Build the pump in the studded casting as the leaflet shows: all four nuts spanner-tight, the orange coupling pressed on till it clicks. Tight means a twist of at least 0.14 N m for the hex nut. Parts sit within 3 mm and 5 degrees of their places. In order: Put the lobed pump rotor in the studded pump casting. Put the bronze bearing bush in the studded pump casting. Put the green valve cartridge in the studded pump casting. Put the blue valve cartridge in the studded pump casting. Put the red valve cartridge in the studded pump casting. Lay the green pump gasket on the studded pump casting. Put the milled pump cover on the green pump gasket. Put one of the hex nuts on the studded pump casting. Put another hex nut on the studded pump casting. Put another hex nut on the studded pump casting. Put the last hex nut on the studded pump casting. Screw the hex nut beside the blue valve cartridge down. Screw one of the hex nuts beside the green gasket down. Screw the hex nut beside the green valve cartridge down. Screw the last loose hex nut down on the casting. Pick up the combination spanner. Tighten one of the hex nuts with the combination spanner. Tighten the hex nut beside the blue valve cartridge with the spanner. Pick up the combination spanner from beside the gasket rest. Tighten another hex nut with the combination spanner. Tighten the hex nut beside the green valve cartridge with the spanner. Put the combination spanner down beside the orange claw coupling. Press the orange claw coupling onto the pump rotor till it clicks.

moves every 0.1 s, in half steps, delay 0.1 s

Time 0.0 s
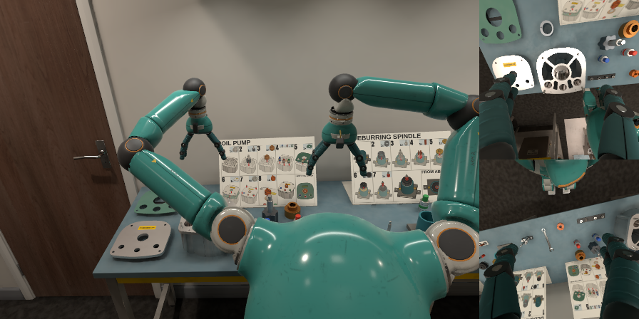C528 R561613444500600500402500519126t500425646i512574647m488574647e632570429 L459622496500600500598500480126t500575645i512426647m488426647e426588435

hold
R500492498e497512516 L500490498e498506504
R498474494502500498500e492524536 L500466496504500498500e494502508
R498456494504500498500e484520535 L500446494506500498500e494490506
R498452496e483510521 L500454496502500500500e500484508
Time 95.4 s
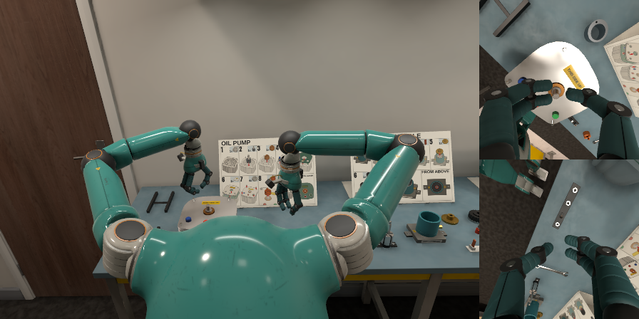C528 R531655459499600500452499588017t500482645i512517646m488517647e601596436 L453655492500600500565500576017t500518629i512483631m488483631e391603451

hold
hold
hold
hold
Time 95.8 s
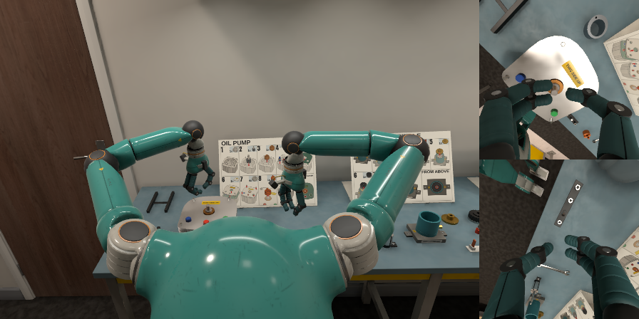C528 R532655458499600500453500588017t500482645i512517646m488517647e604596435 L455655492500600500565500576017t500518629i512483631m488483631e393603450

hold
R498502500
R474512500
R446524503
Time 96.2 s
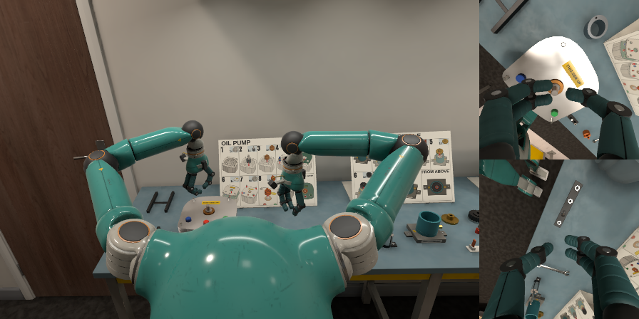C528 R531656458499600500453499588017t500482645i512517646m488517647e603596435 L455655492500600500565500576017t500518629i512483631m488483631e393603450

R424534503
R412542505
R414554503
R422562503e427528544
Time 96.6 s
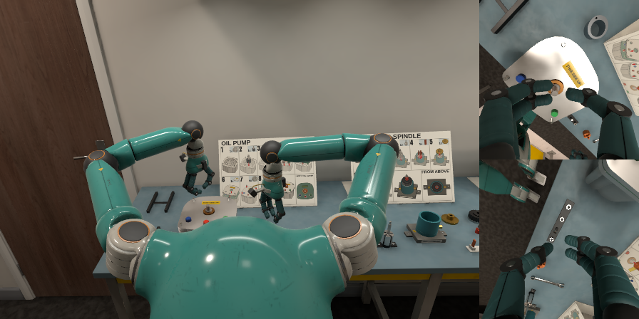C528 R514664459500600500453500588017t500482645i512517646m488517647e591600446 L454655492500600500565500576017t500518629i512483631m488483631e393603450

R440576502e440534534
R460584502502500500500
R482582501
R496570502
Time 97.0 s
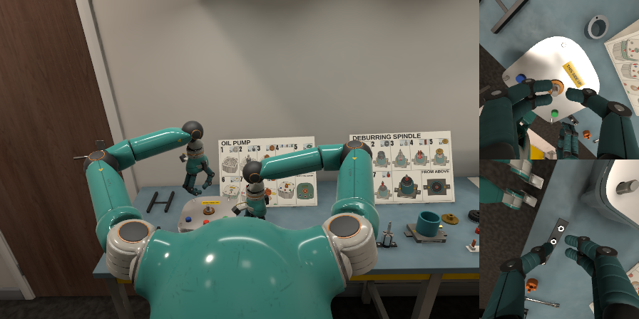C528 R503681459500600500453500588017t500482645i512517646m488517647e577608454 L454655492500600500565500576017t500518629i512483631m488483631e393603450

R500556500
R502540500
R500522500
R500512500
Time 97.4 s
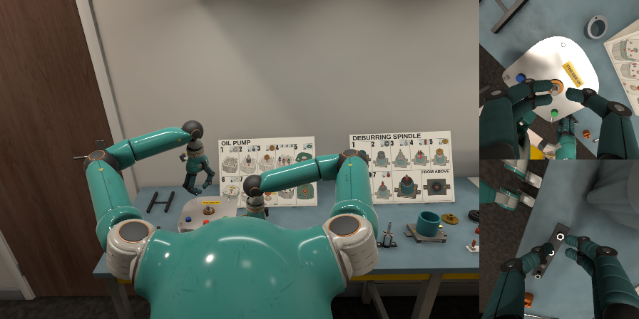C528 R503692459500600500453500588017t500482645i512517646m488517647e576616455 L454655492500600500565500576017t500518629i512483631m488483631e393603450

hold
hold
hold
R498516496
